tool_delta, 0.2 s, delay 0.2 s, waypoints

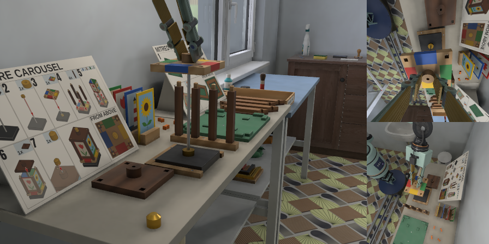R 11 87 958, 32 87 37, -76 0 64, 34. Camera 384, 0 27 96, 100 0 0

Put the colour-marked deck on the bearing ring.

R504500506500500500488
